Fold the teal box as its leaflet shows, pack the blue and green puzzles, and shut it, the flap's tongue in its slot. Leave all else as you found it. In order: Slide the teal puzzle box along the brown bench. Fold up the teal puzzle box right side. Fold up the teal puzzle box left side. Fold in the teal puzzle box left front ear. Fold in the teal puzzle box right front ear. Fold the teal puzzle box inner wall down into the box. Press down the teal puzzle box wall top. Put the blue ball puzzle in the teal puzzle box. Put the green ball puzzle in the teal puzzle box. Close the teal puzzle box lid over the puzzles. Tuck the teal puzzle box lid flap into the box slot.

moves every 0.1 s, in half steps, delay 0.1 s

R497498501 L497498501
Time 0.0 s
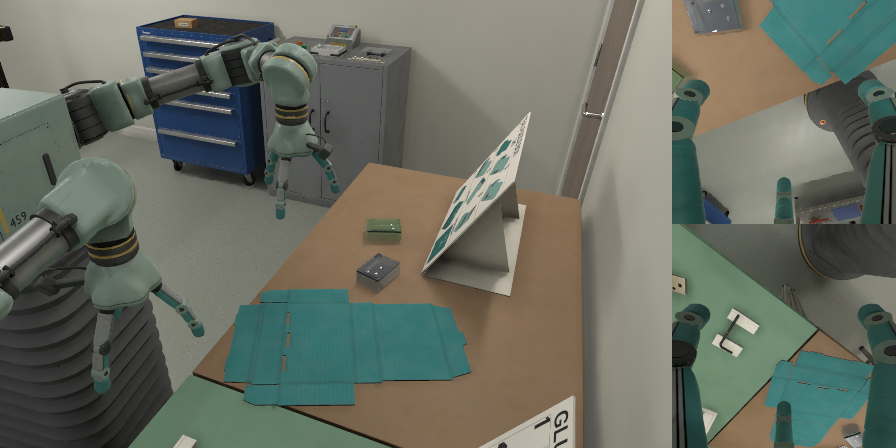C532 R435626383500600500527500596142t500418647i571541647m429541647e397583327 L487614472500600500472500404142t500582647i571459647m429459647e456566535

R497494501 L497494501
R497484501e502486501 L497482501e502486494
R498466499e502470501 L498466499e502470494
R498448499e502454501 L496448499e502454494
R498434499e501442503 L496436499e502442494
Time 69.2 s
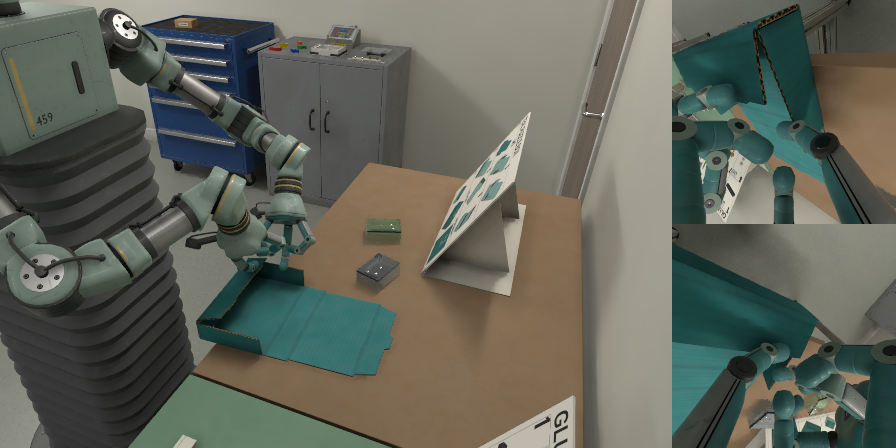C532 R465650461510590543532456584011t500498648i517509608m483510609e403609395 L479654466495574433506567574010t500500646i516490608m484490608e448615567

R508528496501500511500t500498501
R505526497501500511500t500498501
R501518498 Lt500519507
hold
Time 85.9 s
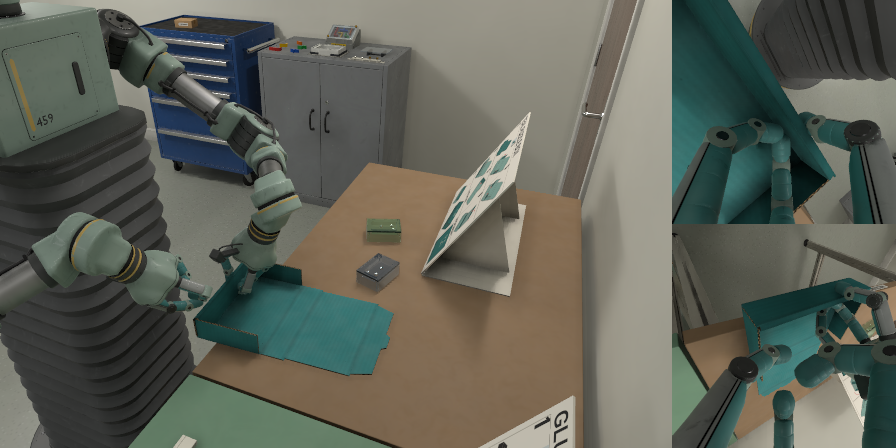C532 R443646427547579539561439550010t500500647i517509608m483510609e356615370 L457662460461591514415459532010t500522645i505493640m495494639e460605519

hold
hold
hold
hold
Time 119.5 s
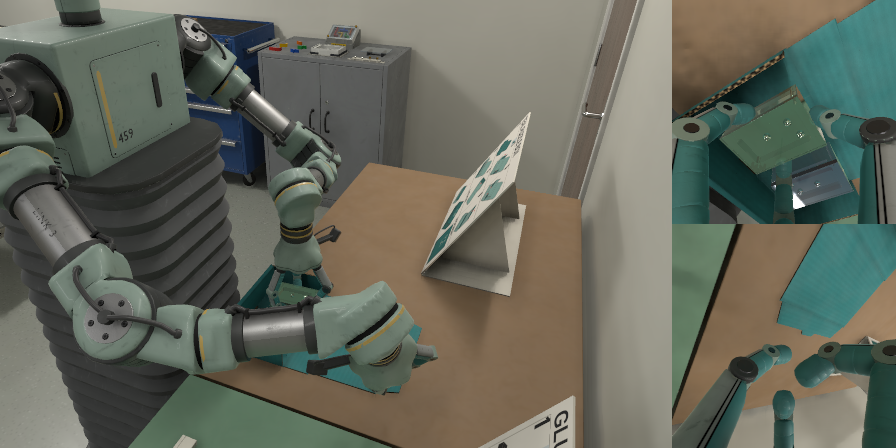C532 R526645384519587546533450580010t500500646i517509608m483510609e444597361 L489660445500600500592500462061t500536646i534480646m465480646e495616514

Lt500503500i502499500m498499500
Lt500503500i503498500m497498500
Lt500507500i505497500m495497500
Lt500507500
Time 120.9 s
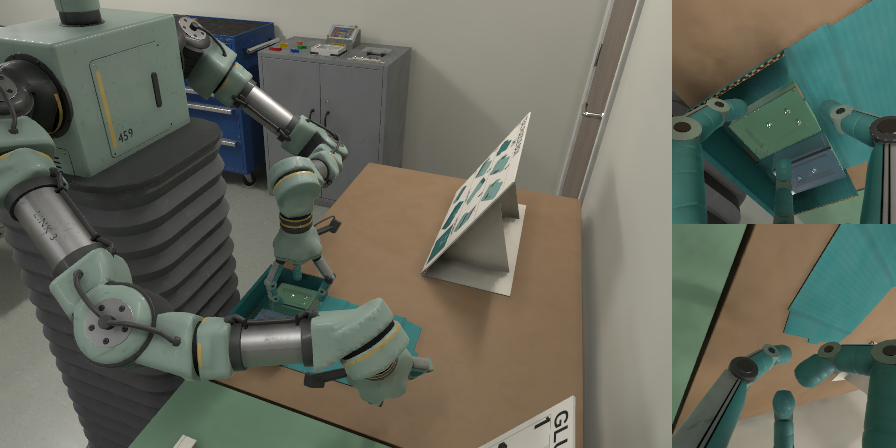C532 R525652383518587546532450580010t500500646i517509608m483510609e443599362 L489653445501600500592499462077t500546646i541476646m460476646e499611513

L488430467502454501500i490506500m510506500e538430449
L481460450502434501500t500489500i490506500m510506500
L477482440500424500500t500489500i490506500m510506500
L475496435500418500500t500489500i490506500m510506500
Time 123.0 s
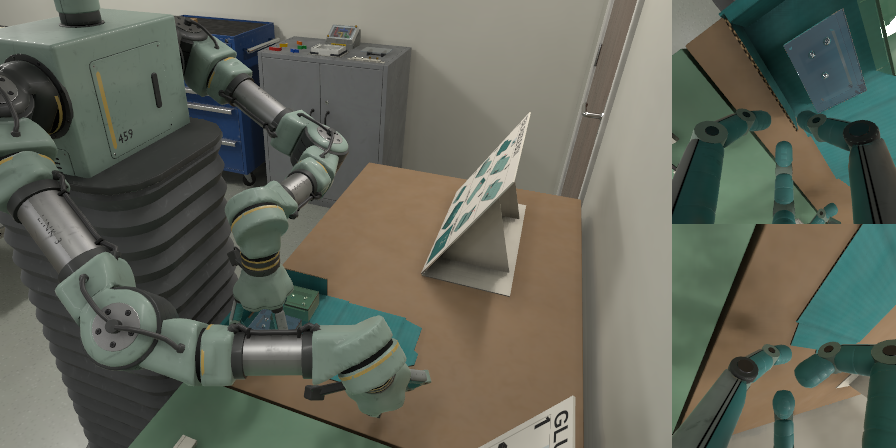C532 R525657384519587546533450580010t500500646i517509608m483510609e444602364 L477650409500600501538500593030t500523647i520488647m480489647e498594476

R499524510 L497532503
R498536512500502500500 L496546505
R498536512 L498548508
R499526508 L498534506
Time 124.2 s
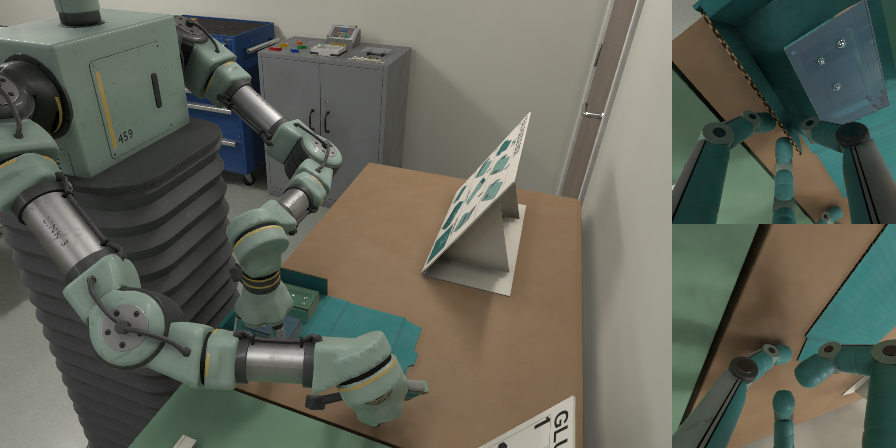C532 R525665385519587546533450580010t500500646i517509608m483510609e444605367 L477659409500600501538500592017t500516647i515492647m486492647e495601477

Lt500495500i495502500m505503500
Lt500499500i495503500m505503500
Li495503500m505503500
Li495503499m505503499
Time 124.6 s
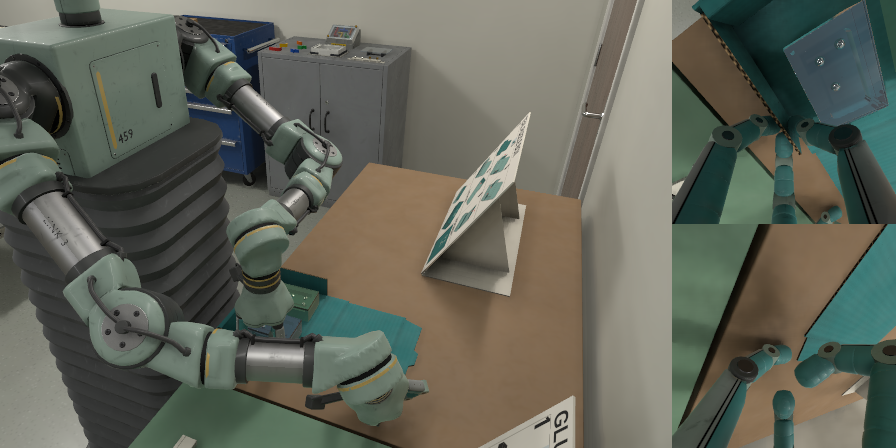C532 R525665385519587546533450580010t500500646i517509608m483510609e444605367 L477659409500600501538500592007t500513647i509494647m491495647e495601477

Lt500498499m503502499
Lt500488494i487508491m513508491
Lt500478487i476514480m525514479
Lt500472481i469518470m532518469
Lm531517471
Li470517472
Lt500474483
hold
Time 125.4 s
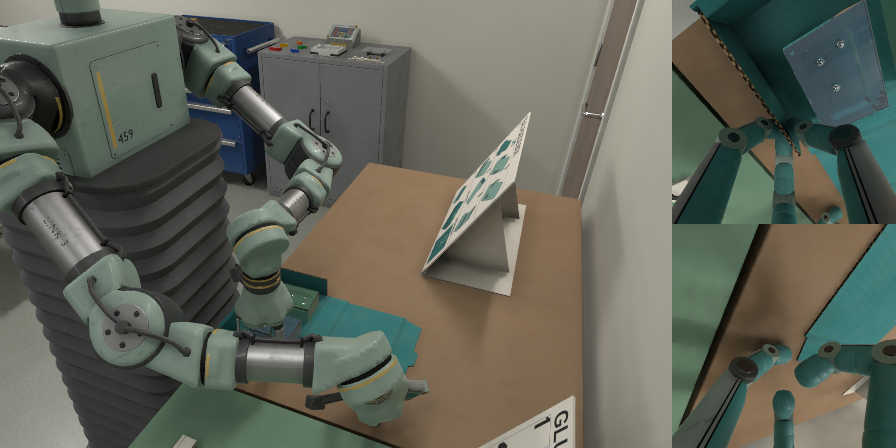C532 R525665385519587546533450580010t500500646i517509608m483510609e444605367 L477659409500600500538500592000t500510645i505497645m495497645e495601477

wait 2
L499494504
L500484506
L501474509
L503466511
L503464511
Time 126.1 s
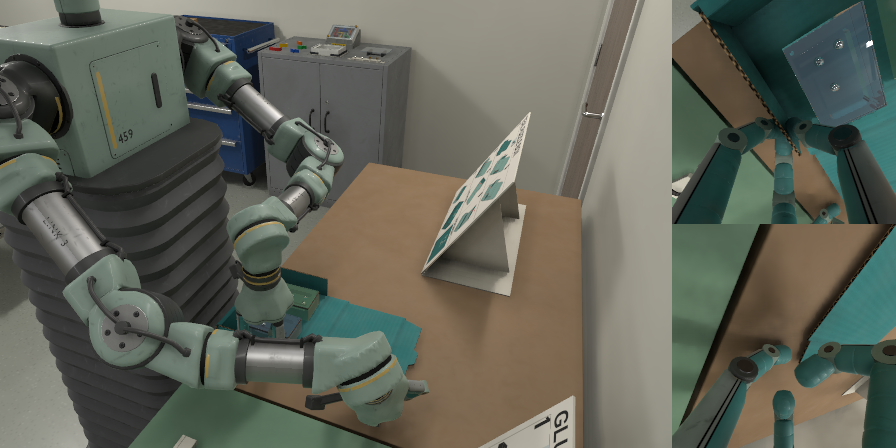C532 R525665385519587546533450580010t500500646i517509608m483510609e444605367 L477658410500600500538500593000t500510646i505497645m495497645e496600477

L503462511
R498496506 L503462511
R505496518 L501472509
R512496533 L500482506
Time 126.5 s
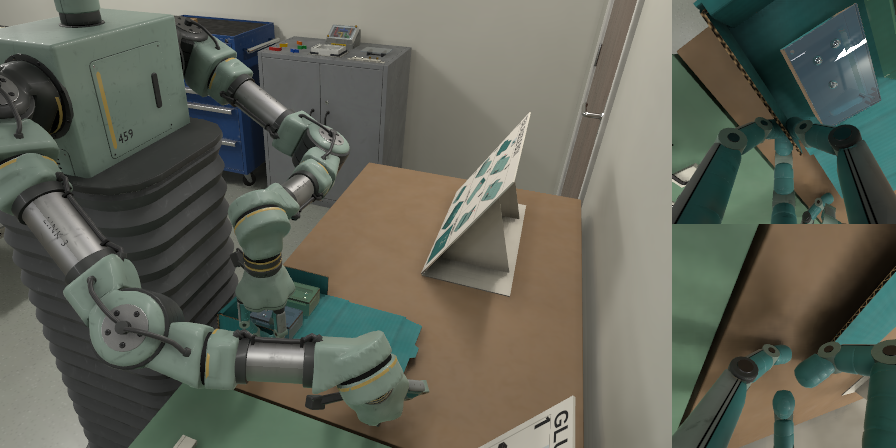C532 R525665385519587546533450580010t500500646i517509608m483510609e444605367 L478652411500600500538500592000t500510646i505497645m495497645e498596478

R519496544 Lt500474482
R520496549
R521498551
R520498549 L499498502503502499500
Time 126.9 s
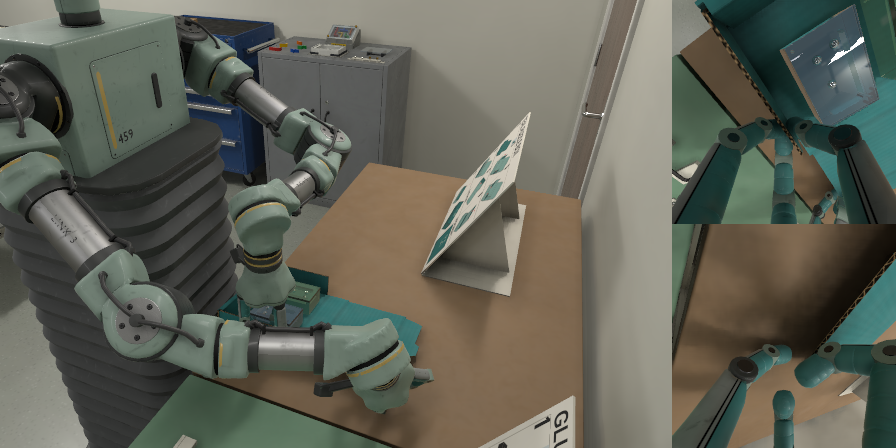C532 R529665392519587546533450580010t500500646i517509608m483510609e447605370 L478651412500600500538500592000t500511646i505497645m495497645e499594478

R514496536 L498506499e489514496
L495516496e484522497
L494524494e480528496
R497492503 L494528494e482526496
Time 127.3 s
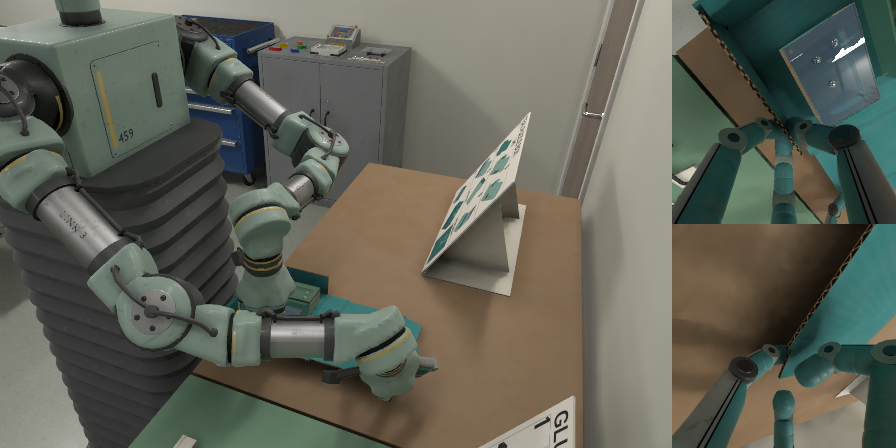C532 R531665397519587546533450580010t500500646i517509608m483510609e449604374 L478653411500600501539500592000t500510646i505497645m495497645e498596478

R494470504 L494530494e482524496
R490444505 L496528494e482522496
R487424508503500499500 L497518497e488514498
R480418508 L496508499i471517472e494508500
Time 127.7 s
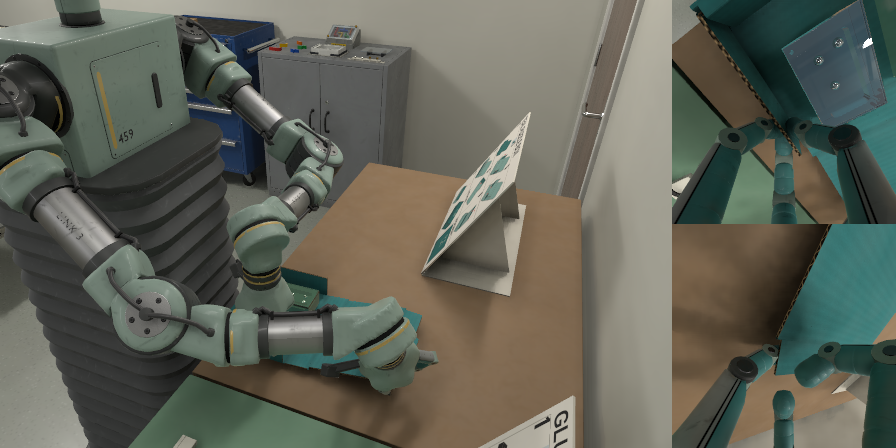C532 R531660397519587546533450580010t500500647i517509608m483510609e449604372 L477658410500600501539499592000t500510645i505497645m495497645e495600477

R475418511508500496500 Le497504501
R468418513509500497500t500501500
R463422515512500495500
R456426517514500496500
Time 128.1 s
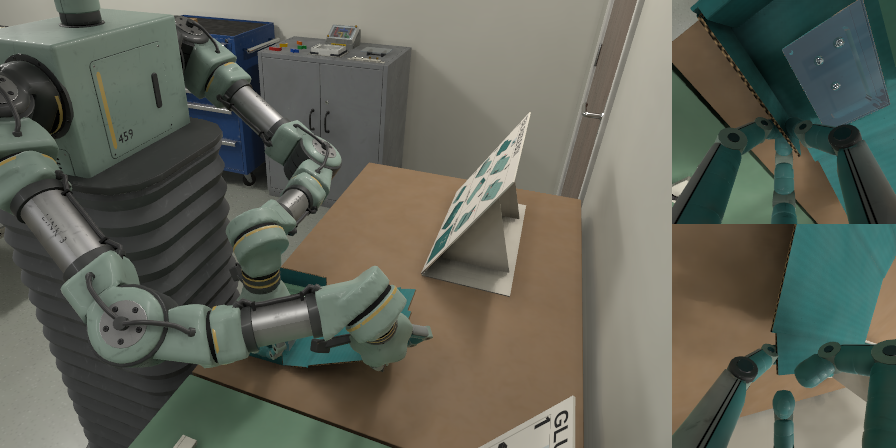C532 R527647399521585549533447578011t500499647i517509608m483510609e445602366 L477659409500600501539499592000t500510645i505497645m495497645e494601477

R451430522515500494500
R449438521515498494500t500502499
R461456517
R477476512
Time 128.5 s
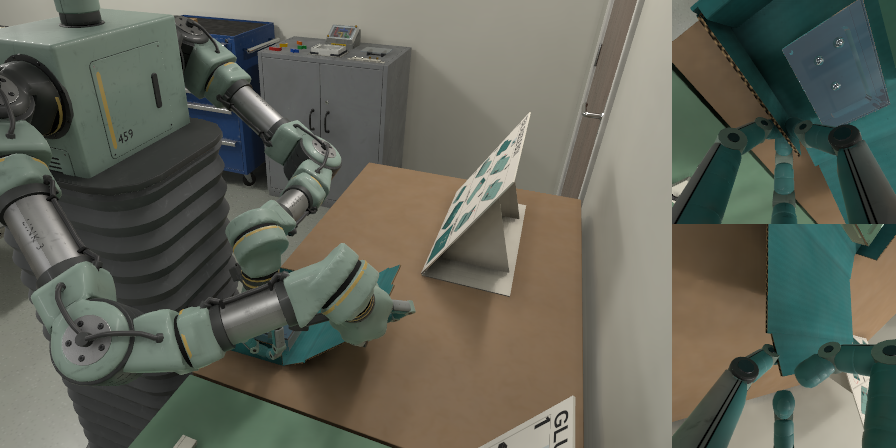C532 R521637401523580555531441574010t500499647i517509608m483510609e438602359 L477659409500600501539499592000t500510645i505497645m495497645e494601477

hold
R501500504 L499498504497500501500t500480488i477514481m524514480
R520520496495500503500 Lt500493497i491505495m509505495
R540544488488500505500 L499498504t500501500i501500500m499500500
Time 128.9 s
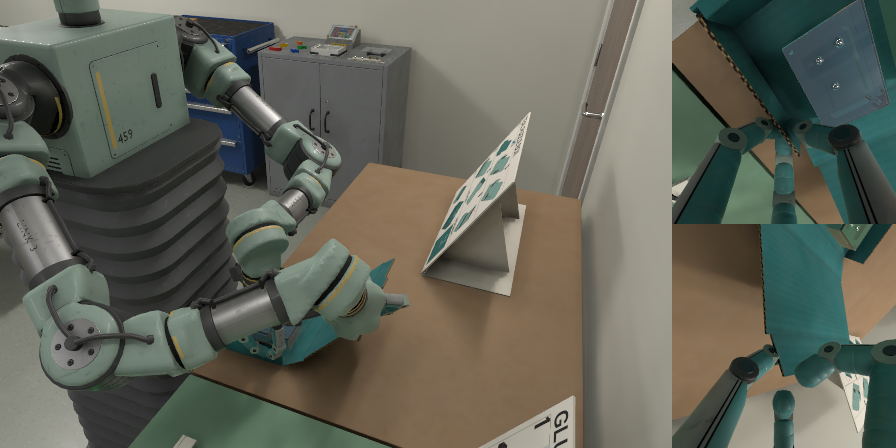C532 R518635402523579557530439573010t500500647i517509608m483510609e436602357 L477659409500600501539499592000t500510646i505497645m495497645e494601477

R552564483483500507500 Lt500502500i502499500m498499500
R554576482483502507500 Lt500503499i502499499m498499499
R547584484485502506500 Lt500503499i503499499m497499499
R538592487488500505500 Lt500507500i508496500m492496500
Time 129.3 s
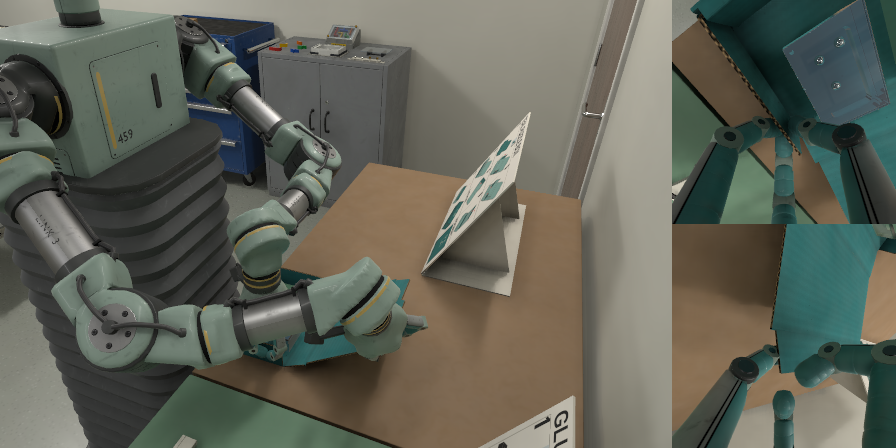C532 R526646399520584551532445577010t500500647i517509608m483510609e443602363 L477659409500600500539500592005t500514646i507495645m492495646e494602477

R524596491491500503500 Lt500505501i510495501m492495501
R514594496 L497494501t500502501i507496502m494496501
R504568499 L497476501
R499538502t500499500 L501454503t500496500i498502500m503502500
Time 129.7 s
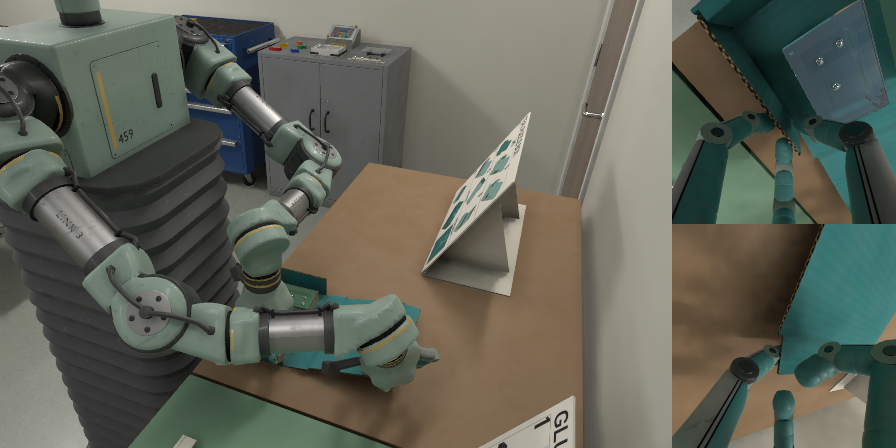C532 R531662397518586547533450580010t500501646i517509608m483510609e449603372 L477659409500600500539500592021t500519646i516491646m484491646e494601477

L520436509496500501500t500495500i496503500
L543432516490500505500t500495500i496503500m504502500
L574450524483498507500t500495500i496502500m504502500
L598472530476498509500t500495500i495502500m504502500
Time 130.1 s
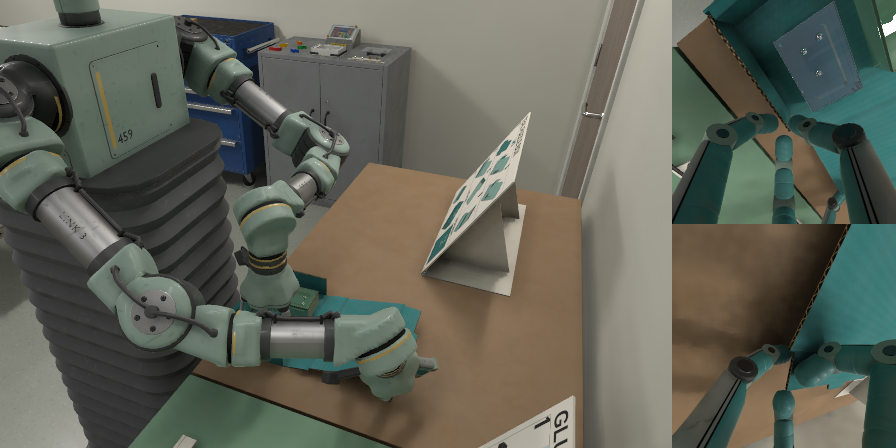C532 R531665397519586547533450580010t500500646i517509608m483510609e450605374 L481650410499600497539503592012t500513647i513493647m488493646e499596479

L611492534473500512500t500495500i495502500m504502500
L617502536471500512500t500495500i495503500m504503500e510538592
L618504537471500512500t500495500i495503500m504503500e504538583
L615510535472500510500t500496500i495503500m504503500
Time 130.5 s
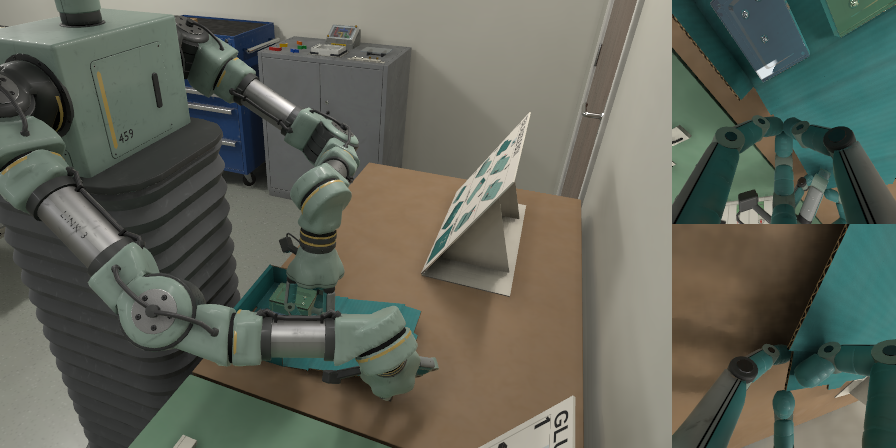C532 R531665397519587546533450580010t500500646i517509608m483510609e450605374 L498648415492598482538519591001t500508647i508495647m492495647e503599493

L598534530476500509500t500497499i496503498m503502498
L572554524481500506500t500494497i493504496m506504496
L542550514i493504496m507504496
L518530508m506504497
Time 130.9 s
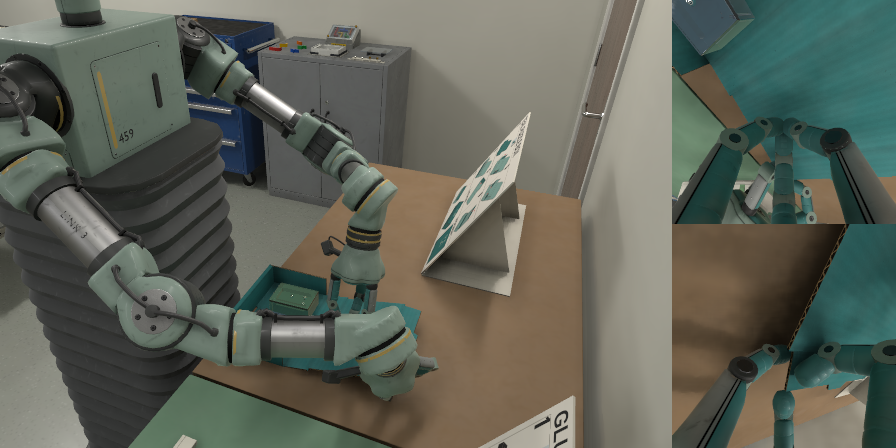C532 R531665397519587546533450580010t500500646i517509608m483510609e450605374 L513652418487595471536532588000t500507647i506496648m493496647e503605503

L505508504
hold
hold
L497508501
L497520501
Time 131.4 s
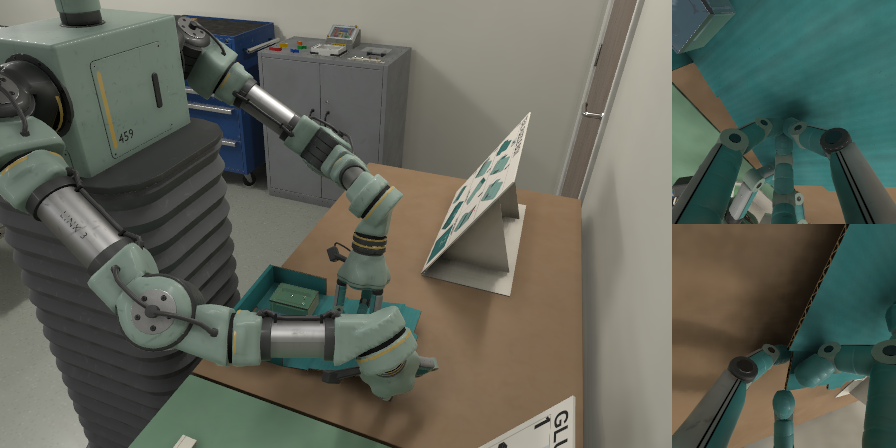C532 R531665397519587546533450580010t500500646i517509608m483510609e450605374 L516656419487594469536534587000t500506647i506496648m493496647e501607504

L497528501i494504496m506503497
L497530501t500495497
L497530501
L497532501i494503497
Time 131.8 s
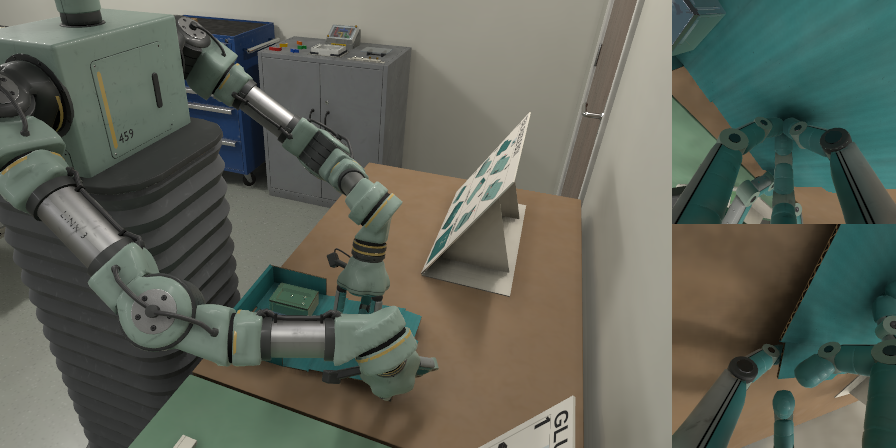C532 R531665397519587546533450580010t500500646i517509608m483510609e450605374 L516660419487594469536534587000t500506647i506496647m493496647e500609504

L497534501t500492496i489507493m511507493
R497492501t500502500 L497536501t500483489i477514481m523514482
R497484503t500503499 L496534501t500475482i467521468m533520469
R495476503 Lt500475482i467521468m533521469
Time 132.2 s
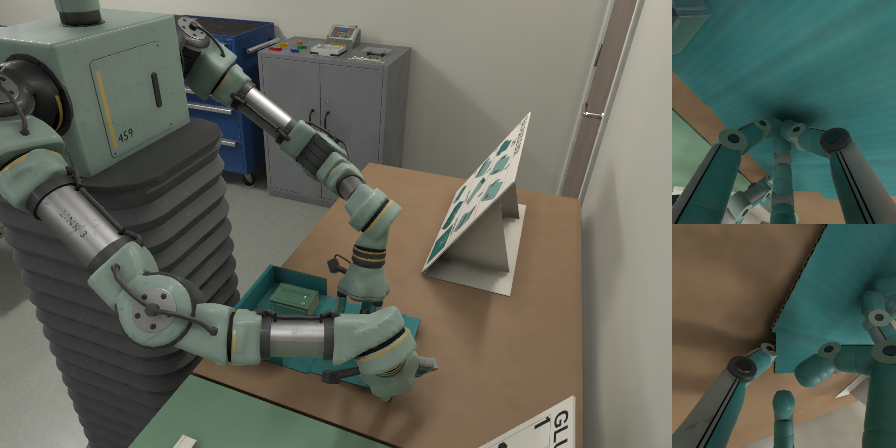C532 R531665397519587546533450580011t500498647i517509608m483510609e450605374 L516664419487594468536534587000t500503645i506494647m494494647e499610504

R490470505t500505498
R485466508
R478470510t500508496 Lt500475482
R473476512497500501500t500509496
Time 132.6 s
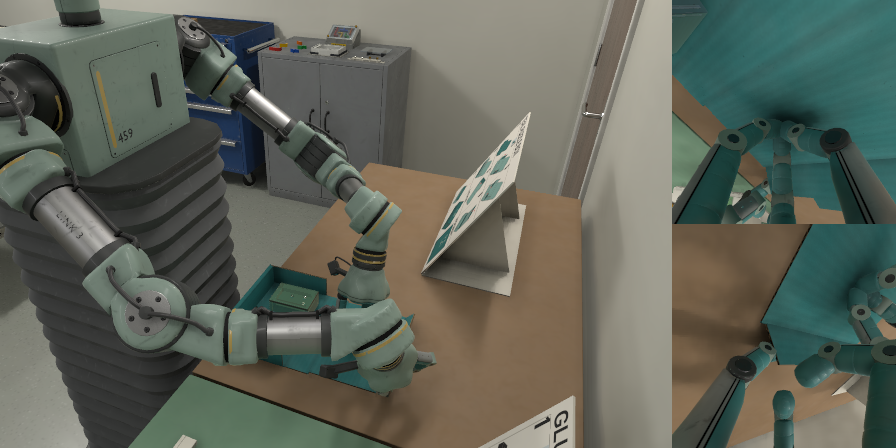C532 R530662398519587546533450580013t500495649i517509608m483510609e448605372 L516664419487594468536535586000t500503645i505495646m495495646e498611504

R470484513493500502500t500509496
R468490515490500505500t500507496
R468496515487500506500
R465502516487500506500
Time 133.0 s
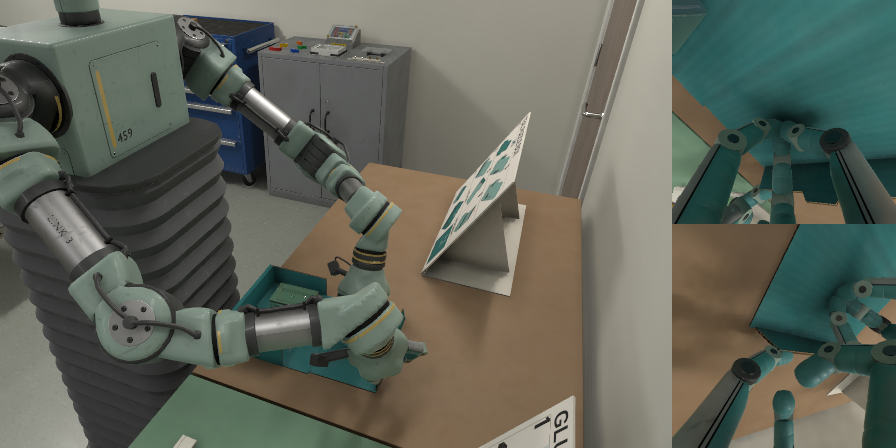C532 R527659399519588544533452581011t500502647i517509608m483510609e445606369 L516664419487594468536535586000t500503645i505495646m495494646e498611504

R466510514485500506500t500501499
R468514513485500506500
R478512510490500505500t500498501
R486510504494500504500t500497502
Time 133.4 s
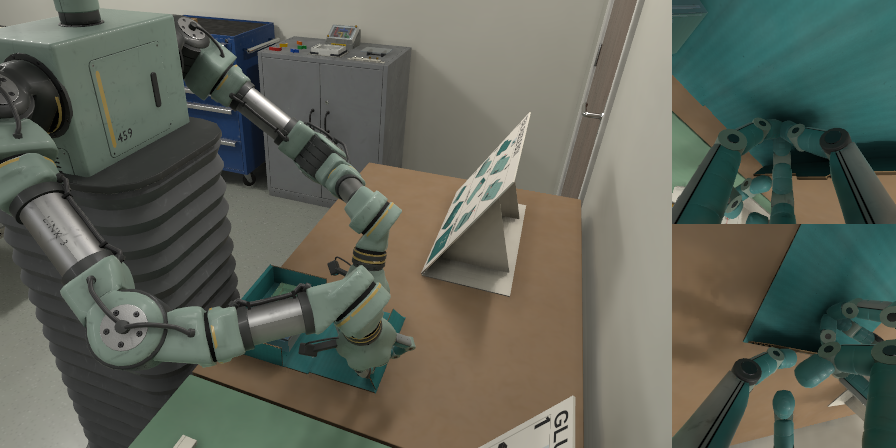C532 R521659402516592537535460585014t500506643i517509608m483510609e442607367 L516664419487594468536535586000t500503645i505495646m495494646e498611504

R494506500t500496503
Rt500495503
Rt500494504
R499504497t500493504
